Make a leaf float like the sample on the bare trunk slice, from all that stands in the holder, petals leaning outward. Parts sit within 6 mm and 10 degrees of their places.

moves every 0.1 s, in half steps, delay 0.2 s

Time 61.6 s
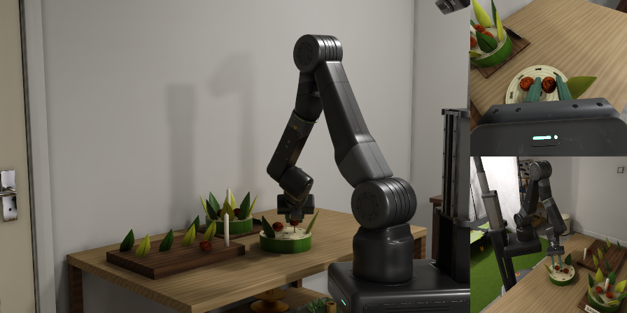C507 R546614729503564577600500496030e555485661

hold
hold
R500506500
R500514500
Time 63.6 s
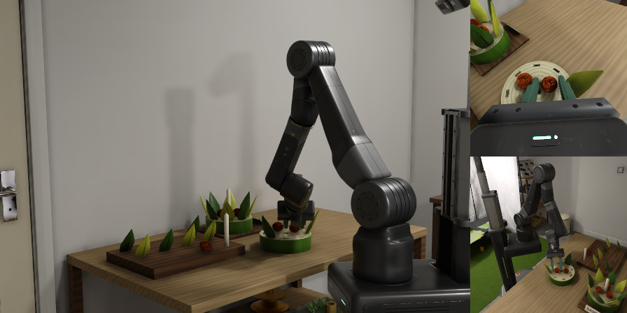C507 R546618728503564577600500496040e551488664

R472444446504492505500
R457442436504488505500
R439448433506486505500
R425458434506484505500
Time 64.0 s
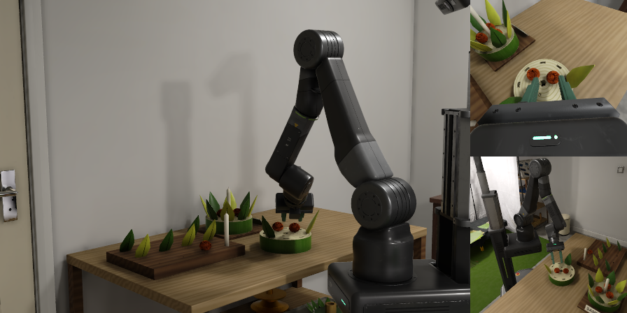C507 R542609720499563578600502500040e556481653

R414470435501486504500
R410480434499486503500
R406490435498488501500
R404498436496490499500
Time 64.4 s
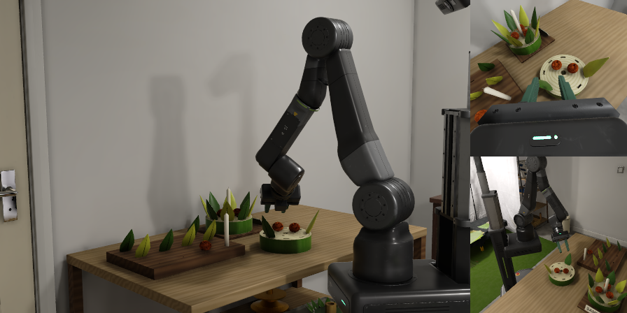C507 R527600706489560579599505510040e559476639

R403504438494490500500
R404510440494492500500
R405522444492494496500
R406532448490496495500
